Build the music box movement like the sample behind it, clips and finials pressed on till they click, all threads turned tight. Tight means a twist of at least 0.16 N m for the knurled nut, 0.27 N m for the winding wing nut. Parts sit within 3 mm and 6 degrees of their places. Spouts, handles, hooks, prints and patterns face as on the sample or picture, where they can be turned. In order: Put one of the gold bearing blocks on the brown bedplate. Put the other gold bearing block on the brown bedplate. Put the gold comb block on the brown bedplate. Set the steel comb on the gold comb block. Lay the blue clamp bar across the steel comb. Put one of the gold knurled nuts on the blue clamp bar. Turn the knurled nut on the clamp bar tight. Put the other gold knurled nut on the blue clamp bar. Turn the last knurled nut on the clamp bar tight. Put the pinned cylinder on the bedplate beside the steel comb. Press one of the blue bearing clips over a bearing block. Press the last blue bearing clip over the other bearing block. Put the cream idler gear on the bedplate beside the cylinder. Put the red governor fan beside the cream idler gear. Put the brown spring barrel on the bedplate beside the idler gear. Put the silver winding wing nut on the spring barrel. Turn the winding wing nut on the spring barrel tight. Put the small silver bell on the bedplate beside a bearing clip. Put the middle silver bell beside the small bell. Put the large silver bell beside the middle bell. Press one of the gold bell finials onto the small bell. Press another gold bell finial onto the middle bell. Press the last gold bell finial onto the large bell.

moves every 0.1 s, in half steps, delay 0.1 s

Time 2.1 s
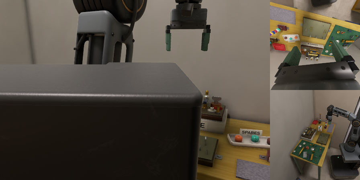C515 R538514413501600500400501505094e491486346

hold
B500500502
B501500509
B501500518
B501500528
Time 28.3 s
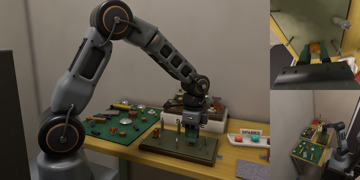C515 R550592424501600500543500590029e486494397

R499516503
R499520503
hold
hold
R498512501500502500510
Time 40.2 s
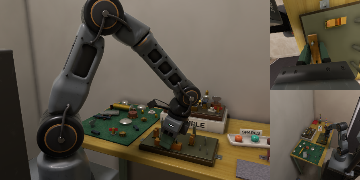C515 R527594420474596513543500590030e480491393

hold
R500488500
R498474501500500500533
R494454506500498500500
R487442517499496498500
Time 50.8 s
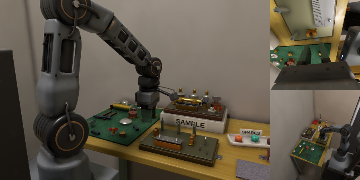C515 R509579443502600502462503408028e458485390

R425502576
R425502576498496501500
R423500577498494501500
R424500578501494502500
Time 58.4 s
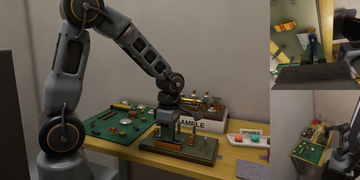C515 R528589419501600500457500410015e468487391

hold
hold
hold
hold
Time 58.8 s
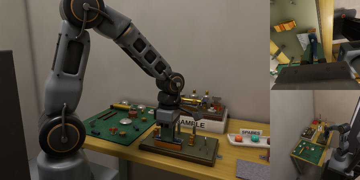C515 R528589419501600499457500410015e468487391

hold
R502502499
R502506499502500499500
R501504497
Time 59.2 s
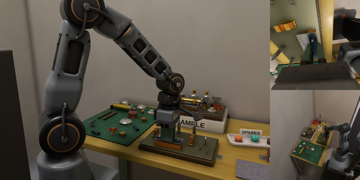C515 R528590419501600500457500410015e468487391

hold
R497500499
R496500500
R497500502
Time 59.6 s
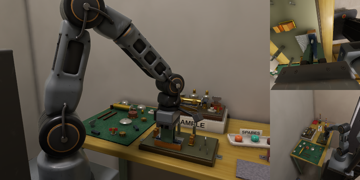C515 R528590419501600500457501410015e468487391

R498500504
hold
R500500504
R502500503
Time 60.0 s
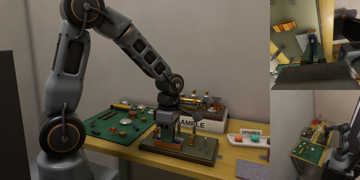C515 R528590419501600500457500410015e468487391

R503500501
hold
R503500498
hold
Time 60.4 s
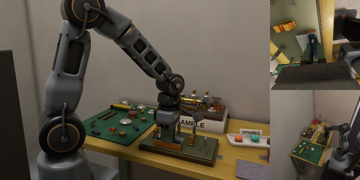C515 R529590419501600500457500410015e468487391

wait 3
R500500500
R500502500
R500506500
hold
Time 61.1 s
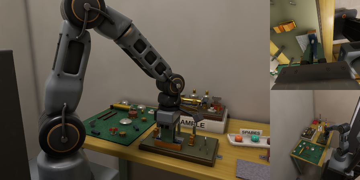C515 R529590419501600500457501410015e469487391

hold
R500502500500500500510
R500500500500500500508
hold
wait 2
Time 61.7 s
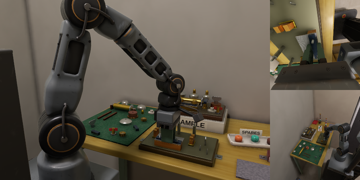C515 R529590419501600500457500410023e468487391

hold
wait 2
R500488500
R499474503500500500514
R496456517500504500500
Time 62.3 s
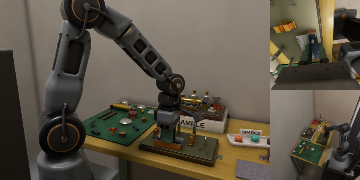C515 R529588419501600500457500410023e467487390

R489446535500510500500
R480458567500520500500
R473478593500528500500
R470494606500530500500
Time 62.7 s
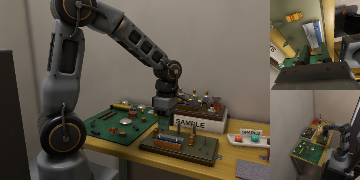C515 R525579430501600500447501415037e464486391

R468500607501530502500
R469502609501532502500
R469502609500532500500
R469502609500532500500
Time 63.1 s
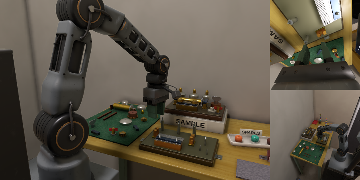C515 R519578453501600500429500429037e467488401

R469502609503530501500
R471510608503530501500
R472522602501532502500
R480544577500532500500
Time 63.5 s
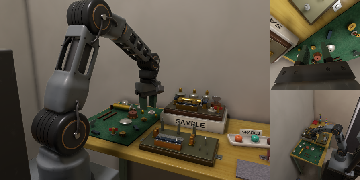C515 R512579476501600500415501447037e470494414

R488560548502530499500
R493552523503522501500
R498534508503514501500
R500518500500508500500
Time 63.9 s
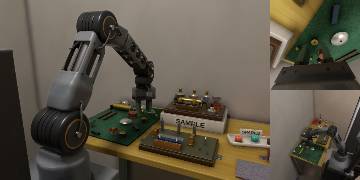C515 R509590485500600500407501464037e473498421

hold
hold
hold
R500506500
R500514500
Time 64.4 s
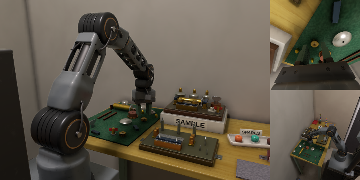C515 R509591485501600500406501466037e473499422

R502526499
R502534499
R500530500
R500520500502500499480
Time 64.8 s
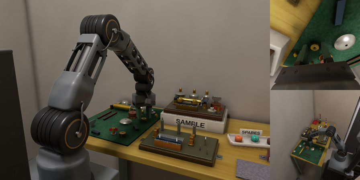C515 R509597485500600500406500466037e474501424

R500508500
hold
hold
hold
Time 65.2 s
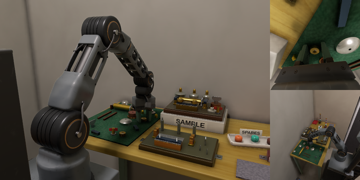C515 R509599485501600501406501466030e474501424

hold
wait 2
R500498500
R500488500500500500490
R500474500500498500500
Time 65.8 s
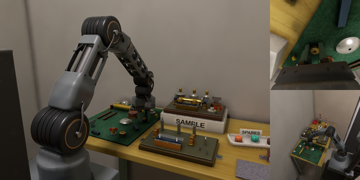C515 R509599485501600501406501466023e474500424

R502452499500492500500
R503432493500482500500
R507424470500468500500
R510432441498456501500
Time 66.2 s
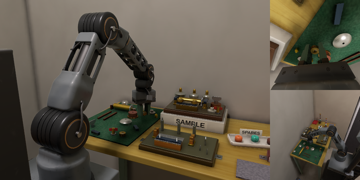C515 R509587484501600501410501457022e471496417

R516456417498450501500
R519482403500448500500
R519496396500448500500
R518500394500448500500
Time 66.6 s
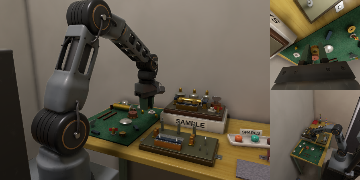C515 R513579465501600501431501427022e467489403

R520502393497448499500
R521502395497448499500
R521502395499448498500
R521502397500448500500
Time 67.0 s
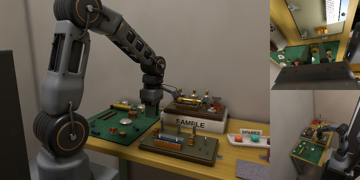C515 R518579443500600501464501407022e462486392

R517506407498448501500
R515512422497450499500
R510518449499462498500
R506518475499476498500
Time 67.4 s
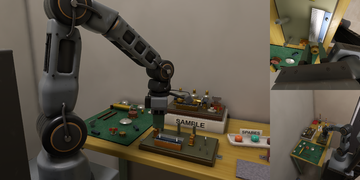C515 R521581424501600501501501400022e460485388

R502512492500488500500
R501504497500496500500
hold
hold
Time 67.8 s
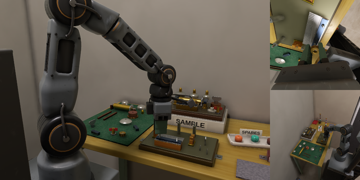C515 R522583422501600501509501400022e460485388

hold
R501504502
R501508502
R501510502
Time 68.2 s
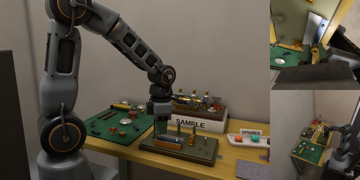C515 R522584422501600501508500400022e461485388

R500510500
R500510500
R500510500
R500510500
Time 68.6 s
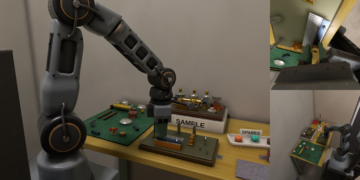C515 R522586422501600501508500400022e462486389

R500510500
R500506500500500500500
hold
R500500500
hold
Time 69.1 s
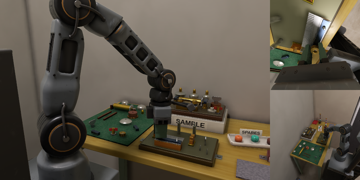C515 R522587422501600500508500400022e463486389

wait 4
R500500500500544500500
R500500500500590500500
R500500500500608500500
R498500501500606500500
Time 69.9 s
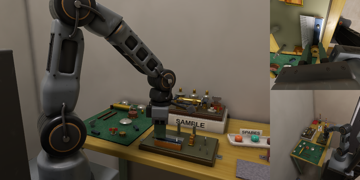C515 R522587422501600500466500406022e463486389

R499500503500608500500
R499500503500608500500
R501500502500608500500
R501500502500604500500
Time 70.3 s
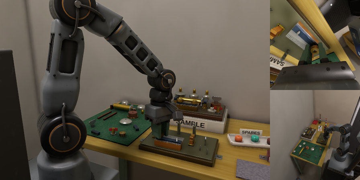C515 R522587422501600500409501459022e463486389

R501500502500580500500
R501500502500552500500
R501500502500538500500
R501500502500536500500
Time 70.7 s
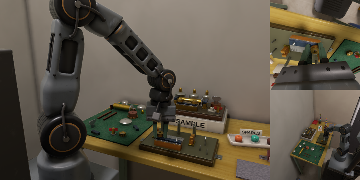C515 R522587422501600500401501511022e463486389

R501500502500534500500
R501500502500540500500
R501500502500566500500
R501500502500592500500
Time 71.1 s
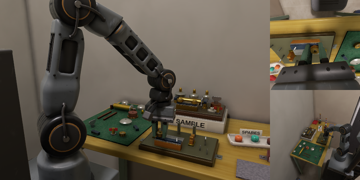C515 R522587422501600500409501540022e463486389

R501500502500604500500
R501500502500608500500
R501500502500608500500
R501500502500610500500
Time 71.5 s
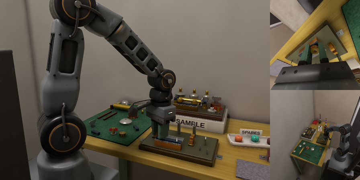C515 R522587422500600500462500593022e463486389

R501500502500610500500
R501500502500608500500
R501500502500608500500
R501500502500608500500
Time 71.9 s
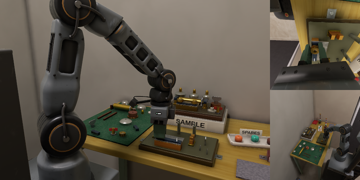C515 R522587422500600500542500591022e463486389

R501500502500608500500
R500500500500608500500
R500500500500610500500
R500500500500610500500
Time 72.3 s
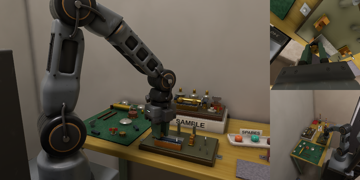C515 R522587422500600500594500533022e463486389

R500500500500608500500
R500500500500610500510
R500500500500610500500
R500500500500602500500
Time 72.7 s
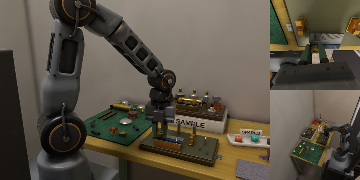C515 R522587422501600500589500454022e463486389

R500500500500564500500
hold
hold
R500498500500500500500
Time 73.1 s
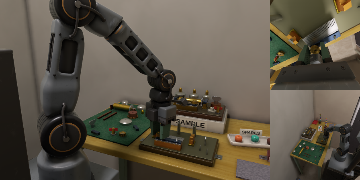C515 R522587422501600500565500424032e463486389

hold
hold
hold
R500500500500456500500
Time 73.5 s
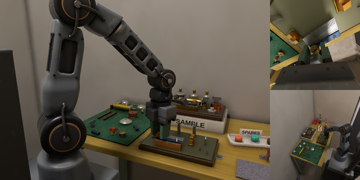C515 R522587422501600500565500424032e463486389

R500500500500412500500
R500500500500396500500
R500500500500396500500
R500500500500394500500
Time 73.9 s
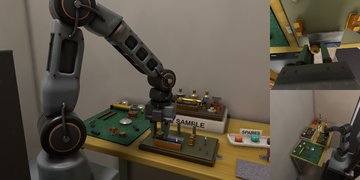C515 R522587422501600500599499484032e463486389

R500500500500394500500
R500500500500396500500
R500500500500396500500
R500500500500394500500
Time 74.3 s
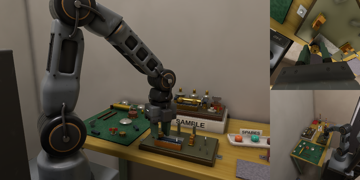C515 R522587422501600500581499559032e463486389

R500500500500394500500
R500500500500394500500
R500500500500394500500
R500500500500396500500
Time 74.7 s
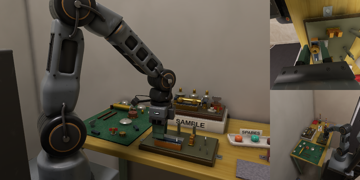C515 R522587422501600500516500599032e463486389

R500500500500396500500
R500500500500394500500
R500500500500394500500
R500500500500394500500
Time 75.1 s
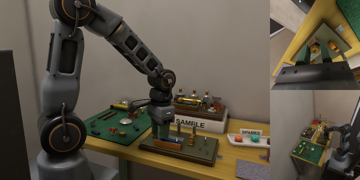C515 R522587422501600500442500581032e463486389

R500500500500394500500
R500500500500396500500
R500500500500396500500
R500500500500394500500
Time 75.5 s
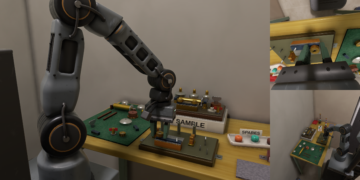C515 R522587422500600500401500517032e463486389

R500500500500394500500
R500500500500394500500
R500500500500394500500
R500500500500396500500
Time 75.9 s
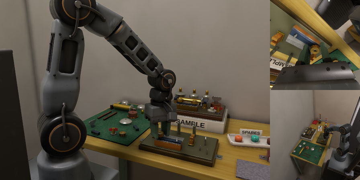C515 R522587422500600500419500441032e463486389

R500500500500396500500
R500500500502394499500
R500500500502396499484
R500500500500396500500
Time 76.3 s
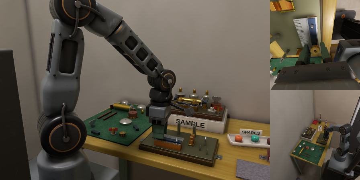C515 R522587422501600501483501401032e463486389

R501500502500402500500
R501500502500440500500
R501500502500478500500
hold
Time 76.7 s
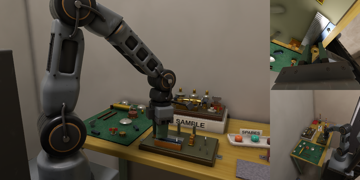C515 R522587422500600500530500405022e463486389

hold
R501500502500502500490
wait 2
R501500502500544500500
R501500502500588500500
R501500502500604500500
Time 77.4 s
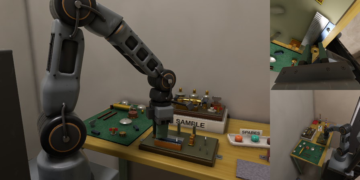C515 R522587422500600500510500400022e463486389

R501500502500606500500
R501500502500608500500
R501500502500608500500
R501500502500608500500
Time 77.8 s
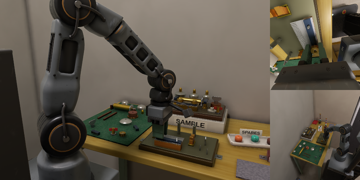C515 R522587422500600500437500422022e463486389

R501500502500608500500
R500500500500608500500
R500500500500606500500
R500500500500608500500
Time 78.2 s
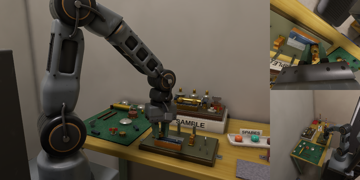C515 R522587422501600500401501490022e463486389

R500498500500606500500
R500498500500604500500
R500498500500606500500
R500498500500606500500
